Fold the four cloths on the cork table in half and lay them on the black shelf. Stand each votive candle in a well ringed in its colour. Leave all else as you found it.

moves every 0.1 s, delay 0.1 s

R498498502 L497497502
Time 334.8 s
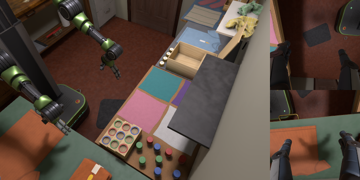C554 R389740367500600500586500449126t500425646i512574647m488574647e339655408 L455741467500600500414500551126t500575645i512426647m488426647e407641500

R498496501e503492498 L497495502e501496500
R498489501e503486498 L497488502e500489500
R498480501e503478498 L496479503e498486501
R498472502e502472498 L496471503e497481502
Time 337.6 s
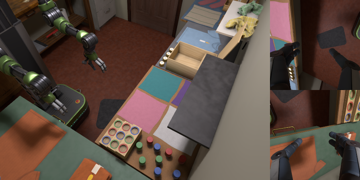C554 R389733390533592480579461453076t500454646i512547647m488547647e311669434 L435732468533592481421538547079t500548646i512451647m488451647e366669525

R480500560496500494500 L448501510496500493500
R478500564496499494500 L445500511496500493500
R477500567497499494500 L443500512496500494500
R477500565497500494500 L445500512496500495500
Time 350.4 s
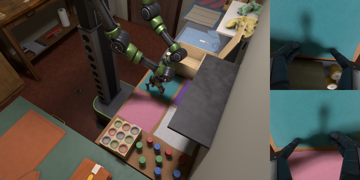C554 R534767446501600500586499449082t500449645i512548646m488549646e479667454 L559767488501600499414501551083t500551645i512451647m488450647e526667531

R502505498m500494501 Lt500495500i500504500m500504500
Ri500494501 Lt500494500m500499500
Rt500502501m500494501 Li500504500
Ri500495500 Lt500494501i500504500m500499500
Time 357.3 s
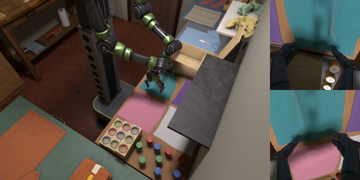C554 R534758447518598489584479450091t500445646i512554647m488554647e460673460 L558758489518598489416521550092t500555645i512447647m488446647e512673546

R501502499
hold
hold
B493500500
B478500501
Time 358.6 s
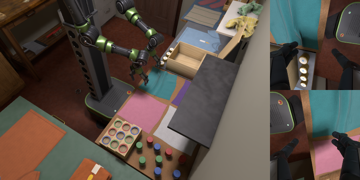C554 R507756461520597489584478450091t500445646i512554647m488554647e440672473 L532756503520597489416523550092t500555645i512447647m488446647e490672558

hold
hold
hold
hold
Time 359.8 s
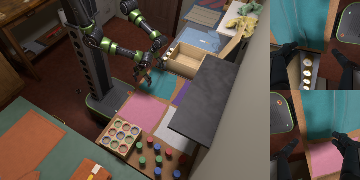C554 R512758460518598489584479450091t500445646i512554647m488554647e441672473 L537758502518598489416521550092t500555645i512447647m488446647e492673558

R499503501497500496500 L499502501497500496500
R497504502495500493500 L497505502495500493500
R495505504494500490500 L495506504494500490500
R491507505493500488500 L492507505493500488500
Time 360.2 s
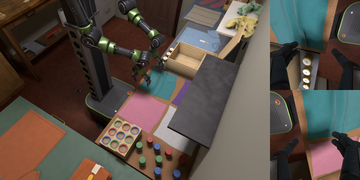C554 R511758460522597487583474451091t500445646i512554647m488554647e438673474 L536758502522597487417525549092t500555645i512447647m488446647e489673561

R491508506492500486500 L491508506492500486500
R491510506492500486500 L491509505491500486500
R493511505492500486500 L492511505491500486500
R494513504492500486500 L494513504491501486500
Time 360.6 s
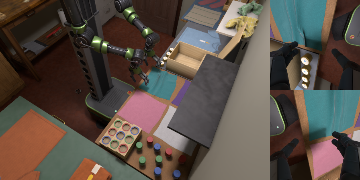C554 R509759462536591479578459454091t500445646i512554647m488554647e426674476 L533759504536591479422541546092t500555645i512447647m488446647e481674569

R496514503491500485500 L495515504491501486500
R496516503491500485500 L495517504491501485500
R497519503491500486500 L495520503491500485500
R497525503492500486500t500499500 L495524503492500485500
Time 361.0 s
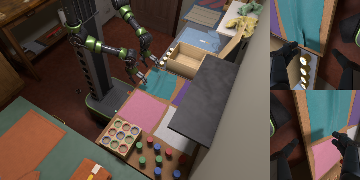C554 R507763463550582470570442458091t500445646i512554647m488554647e417674477 L532763505549582470430558542092t500555645i512447647m488446647e475674577

R498529502492500486500 L496529503492500486500
R498532501492500487500 L498531502492500487500
R499531501493500488500 L498531502492500489500
R500526501495500490500 L499526502494500491500
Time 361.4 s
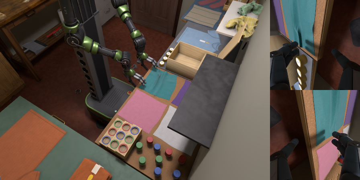C554 R506770464561570463560428464092t500445646i512554647m488554647e414674477 L530770506562569464441572536092t500555645i512447647m488446647e474674581

R500520501496500493500 L499520501496500494500
L500512500
L500507499
R501504499
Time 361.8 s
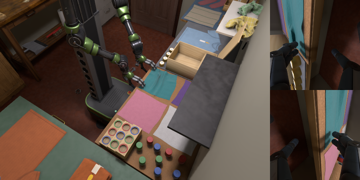C554 R506777464567562459553421468092t500445646i512554647m488554647e416674476 L530777507568562460447579532092t500555645i512447647m488446647e475674580

hold
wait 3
L502502500
R502502500 L503503500
hold
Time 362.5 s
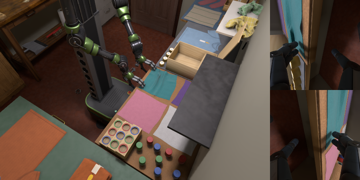C554 R506777464568561459553421469092t500445646i512554647m488554647e416674476 L530777507568562460447579531092t500555645i512447647m488446647e475674580

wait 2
R501503499
hold
R501504499
L501503500
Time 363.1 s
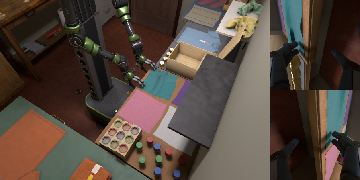C554 R506777464568561459553421469092t500445646i512554647m488554647e416674476 L530777507568562460447579531092t500555645i512447647m488446647e475674579

R502505499 L501504500
hold
R501505499 L501504499
R499505500 L500504500
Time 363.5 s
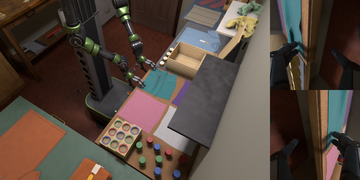C554 R506778464568561459553421469092t500445646i512554647m488554647e417674476 L530778507568562460447579531092t500555645i512447647m488446647e475674579

R496505502 L497504502
R493504504 L494504504
R489504506 L491504506
R487504507 L490504506
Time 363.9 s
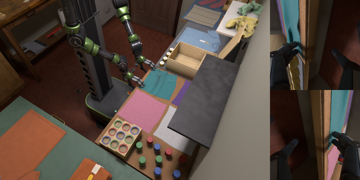C554 R505778465568561459553421469092t500445646i512554647m488554647e416674476 L529778508568562460447579532092t500555645i512447647m488446647e475674580

R486505508 L489504507
R486505508 L488504507
R487505508m500498500 L489504508
R488504506m500497500 L490503507
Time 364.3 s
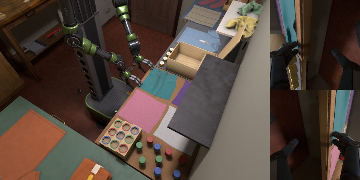C554 R500779468568561459552421469094t500445646i512556646m488556647e413674475 L524779510568562460447579531093t500555645i512445647m488446647e475673583

R490504505i500497500m500496500 L492503505
R493504503i500496500m500495500 L495503503
hold
Ri500496500m500496500 L501502500
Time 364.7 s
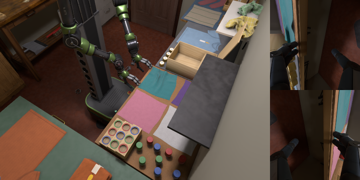C554 R497779470568561459552421469093t500445646i512556646m488555646e410673474 L522779512568562460447579531093t500555645i512446647m488445647e474673585

hold
Rm500496501
Ri500496501m500495501
R501502499i500495501
R501499498 L502499499
R503497497501499501500 L504497497500501500500
R505496495 L507496496
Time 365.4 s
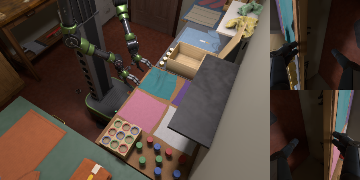C554 R497779470568561459552421469092t500445646i512554647m488554647e410673474 L521779512568562460447579531093t500555645i512446647m488446647e474673586

R508497493 L510498494
R512498492i500501500m500501500 L513500493
R515500491i500503500m500503500 L515501491
R517501490 L516502490500500500500
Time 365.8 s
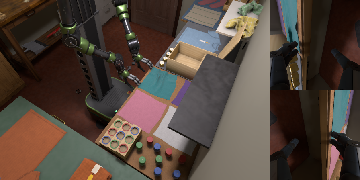C554 R498777469568562460553421468089t500445646i512551647m488551647e410673475 L524777510568561459447579532092t500555645i512446647m488446647e474673585

R516503490 L515503491
R514504491 L514504492
R511506493 L511506494
R509508495 L508508495
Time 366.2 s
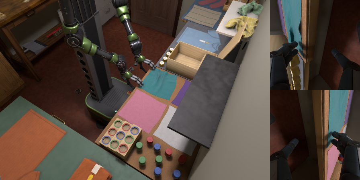C554 R503777466568562460553421468091t500445646i512553647m488553647e413674476 L528777508568561459447579532092t500555645i512446647m488446647e475674581

R505509497 L506509496
R503508498
hold
Ri500499500m500499500
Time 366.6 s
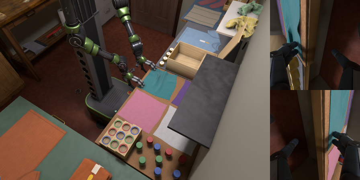C554 R505779465568561460553421469093t500445646i512555647m488555647e416674476 L530779507568561459448579532093t500555645i512445647m488445647e476674578

Ri500498500m500498500 Li500501500
Ri500497500 Lm500502500
Rm500497500 Li500502500
R501504499 L500503500
R499504500i500496501m500496501 L498503501
R496504502 L495504503m500503500
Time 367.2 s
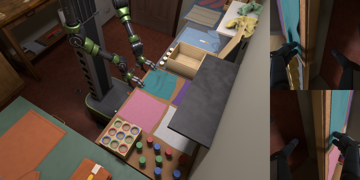C554 R505779465568561460552421469094t500445646i512556646m488556646e417674476 L530779507568561459448579531093t500555645i512445646m488445646e476674578

R493503504 L493503505i500503500m500503501
R490503506i500494501m500495501 L491503507
R488504506m500494501 L490503508i500504500m500504501
R487504506i500493500m500493501 L489504508
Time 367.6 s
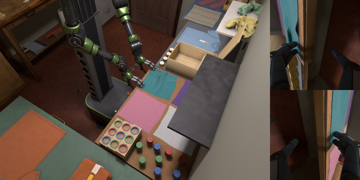C554 R504779466568561460553421469095t500445646i512556646m488557646e415674476 L528779508568561459448579532094t500555645i512444646m488444647e476674580

R487504506 L489503507i500504500m500505500
R488504506m500492501 L490503507
R488504506i500492501 L490503507i500505501
R489504505m500491501 L491504507
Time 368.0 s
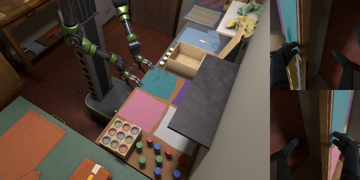C554 R500779468568561460553421468094t500445646i512556646m488557646e412674475 L524779510568561459448579531093t500555645i512445646m488445647e475673583

R490504503 L493504506m500505500
R493504502i500492501m500490501 Lm500506501
Ri500491501 L498503503i500506501
hold
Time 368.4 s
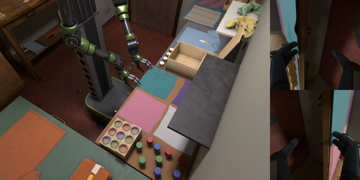C554 R497779470568561460553421469094t500445646i512556646m488556646e410673475 L522779511568561459448579531094t500555645i512444646m488444646e474673585

Rm500489501 Li500507501m500507501
Ri500490501
R497505499m500488501
R498503498i500490500 L501502501m500507500
R499499498 L503498500i500507500
R502496496i500490500m500488500 L506496498m500507500
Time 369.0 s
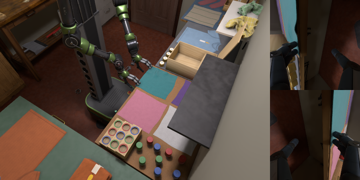C554 R497779470568561460552421469094t500445646i512555647m488556647e410673474 L522779511568561459448579531093t500555645i512445647m488445647e474673585

R506496494m500489500 L511496494
R510499491 L517499490
R514502490i500497500m500495500 L520502487i500501500m500501500
R515506490i500500501m500499501 L520505488i500496500m500496500
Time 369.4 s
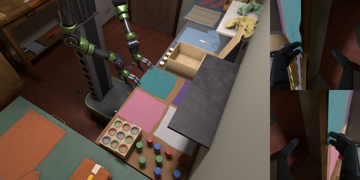C554 R498777469568562460553421469085t500445646i512547646m488547647e409673475 L524777510568561459448579532087t500555645i512451647m488451647e474673585

R513508492i500503501m500501501 L515507491i500495500m500495500
R509509495i500504501m500503501 L509508495m500495500
R505508497i500503500m500503500
R502506499i500503500m500502500 L501505500
